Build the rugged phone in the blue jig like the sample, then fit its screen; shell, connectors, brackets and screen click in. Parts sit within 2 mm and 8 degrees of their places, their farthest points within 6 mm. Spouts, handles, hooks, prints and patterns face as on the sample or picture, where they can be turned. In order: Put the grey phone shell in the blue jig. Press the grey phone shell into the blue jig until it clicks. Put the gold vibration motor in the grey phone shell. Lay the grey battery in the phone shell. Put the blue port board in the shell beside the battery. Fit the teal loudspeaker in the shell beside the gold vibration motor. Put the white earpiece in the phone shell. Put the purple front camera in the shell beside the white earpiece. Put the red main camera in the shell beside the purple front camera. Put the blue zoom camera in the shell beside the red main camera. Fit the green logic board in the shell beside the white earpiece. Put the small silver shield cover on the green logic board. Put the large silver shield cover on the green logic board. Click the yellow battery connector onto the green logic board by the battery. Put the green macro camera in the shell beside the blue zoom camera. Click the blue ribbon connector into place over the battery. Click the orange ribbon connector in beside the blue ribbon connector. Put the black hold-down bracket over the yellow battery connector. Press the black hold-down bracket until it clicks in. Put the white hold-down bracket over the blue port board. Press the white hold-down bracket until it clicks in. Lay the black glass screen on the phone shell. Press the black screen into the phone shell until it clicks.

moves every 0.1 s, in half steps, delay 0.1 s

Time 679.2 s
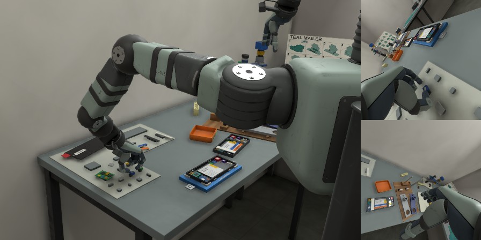C522 R571555542501600500491501600081t513490603i518589604m503590605r489590602e623499472 L469651504501600499425500434011t515477591i515443592m506463562r492466555e474549461

L504504499
L504500499i501506500
L503498497500502500500i501506500
L501498498t500499500i501506500
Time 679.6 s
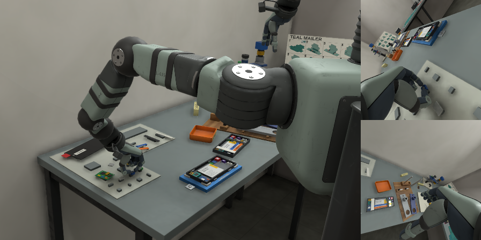C522 R571555542501600500491501600081t513490603i518589604m503590605r489590602e623499472 L469652504500600500425500434003t515473591i515450592m506463562r492466555e474550461

Lt500502499i500502499
Lt500499498i500503497m500500499r500500499
Lt500498498m500500497r500500497
Lt501495499i501503499
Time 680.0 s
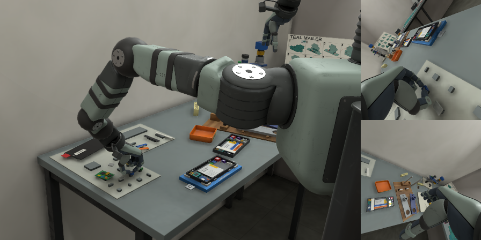C522 R571555542501600500491500600081t513490603i518589604m503590605r489590602e623499472 L469652504501600500425500434004t515474590i515453592m506463562r492466555e473550461

L503494497m500500497r500500498
L503480497t500496499m500500497r500500498
L508466500i500504498r500500498
L536462512504496499500
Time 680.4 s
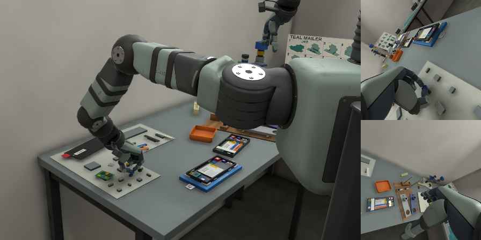C522 R570555542501600500491501600081t513490603i518589604m503590605r489590602e623499472 L469649504501600500425500434003t515473591i516452593m506463557r492466552e474548461

L563466521504492501500
L583474527504492501500m500500499r500499499
L595482532506492499500
L597488534508490498500e535474524
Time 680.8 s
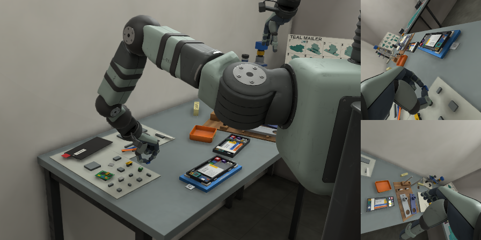C522 R571555542501600500491501600081t513490603i518589604m503590605r489590602e623499472 L483643509500600503428503430003t514474591i515452592m506463556r492466550e479538465

L597492534508490500500e535480524
L596494532508490500500
L596496532508490500500
L597500534506490500500
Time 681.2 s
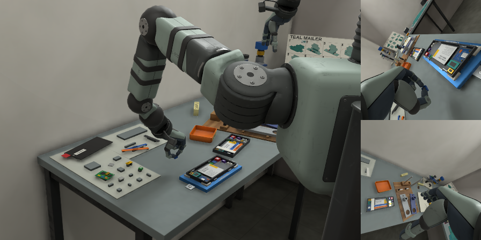C522 R570555542501600500491501600081t513490603i518589604m503590605r489590602e623499472 L504642517500600509434507425003t514474591i515452592m506463556r492465550e488533471

L597504534506490500500
L595506532506490500500
L588506530506490500500
L572510523506492500500
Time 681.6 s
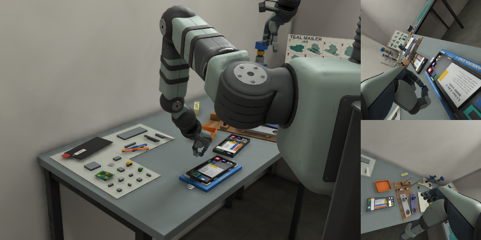C522 R571555542501600500491501600081t513490603i518589604m503590605r489590602e623499472 L525643524499599514440510421003t514474591i515452592m506463556r492465550e499533478

L554512518506494500500
L531516509
L511518501
hold
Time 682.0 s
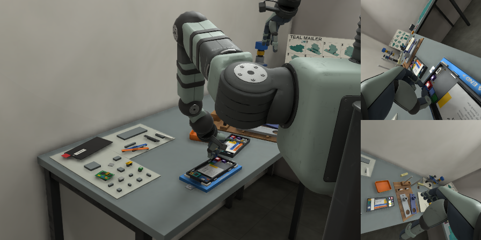C522 R571555542501600500491501600081t513490603i518589604m503590605r489590602e623499472 L534647528498599517443512419003t514474591i515452592m506463556r492465550e507536482

L500500498500500500500
hold
L501498498
L501500498500500498500
L500504498492504494500
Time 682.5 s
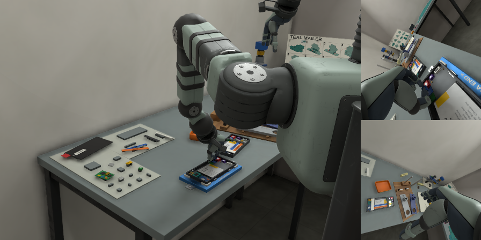C522 R571555542501600500491500600081t513490603i518589604m503590605r489590602e623499472 L534648528498599516443512419003t514474591i515452592m506463556r492465550e507538483

L498506499487508491500
L500508498492508492500
L502508500
L502506500500500500500
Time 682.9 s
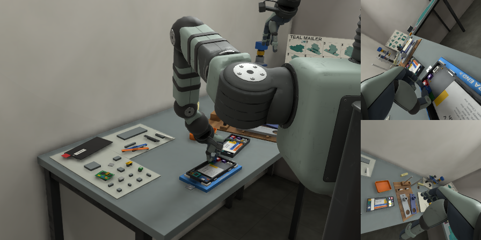C522 R571555542501600500491501600081t513490603i518589604m503590605r489590602e623499472 L534649528504599510440511421003t514474591i515452592m506463556r492465550e505540482

L503502497
L503502497
L503502495
hold
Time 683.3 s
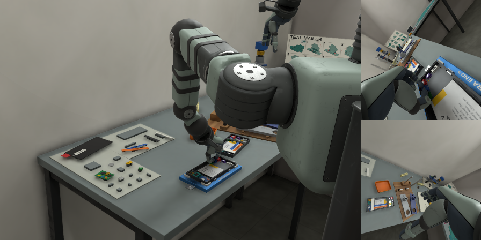C522 R571555542501600500491501600081t513490603i518589604m503590605r489590602e623499472 L534651528504599510440511421003t514474591i515452592m506463556r492465550e505541483

hold
hold
hold
hold
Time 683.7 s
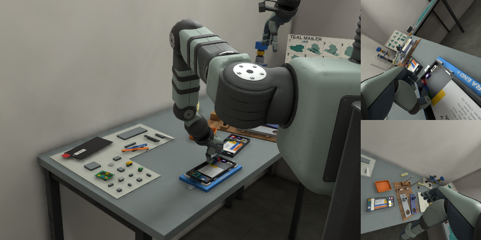C522 R571555542501600500491501600081t513490603i518589604m503590605r489590602e623499472 L534651527505599510440511421003t514474591i515452592m506463556r492465550e505541483

hold
L501500496
hold
hold
Lt502496498
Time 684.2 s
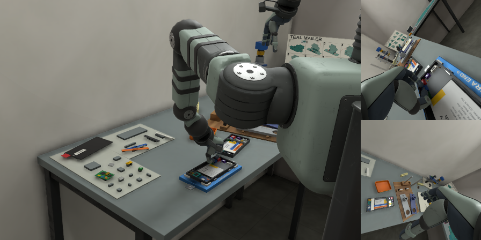C522 R571555542501600500491501600081t513490603i518589604m503590605r489590602e623499472 L534651527505599510440511421003t514473591i515452592m506463556r492465550e505541483

Lt501497499i500503499
Lt500499500i500501500
Lt499500500i500499500
Lt499501500
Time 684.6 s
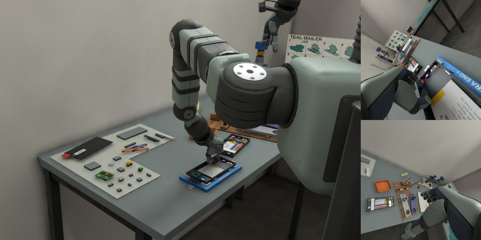C522 R571555542501600500491501600081t513490603i518589604m503590605r489590602e623499472 L534651527505599510440511421003t515473591i515452593m506463556r492465550e505541483

Lt500502500i500499500
Lt500503500i500499500
Lt500504500i499497500
L502498500t500502500i499496500
